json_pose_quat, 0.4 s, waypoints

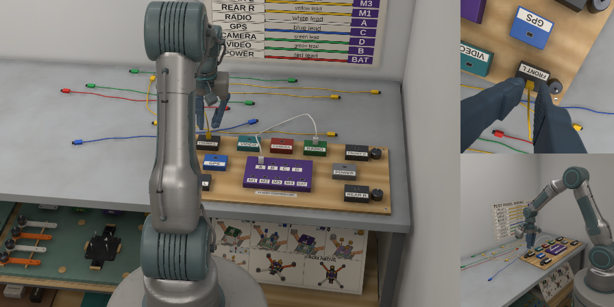R 508 -152 863, 5 5 -100, 27 96 6, 19. Base. Camera -881 94 1964, 74 -17 -65, -24 -97 -3
{"arm": {"position": [0.508, -0.152, 0.863], "rotation": [0.020, 0.134, 0.990, 0.026], "gripper": 0.019}, "base": [0.000, 0.000, 0.000]}

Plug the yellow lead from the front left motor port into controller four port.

{"arm": {"position": [0.541, -0.144, 0.898], "rotation": [0.007, -0.063, 0.998, 0.030], "gripper": 0.022}}
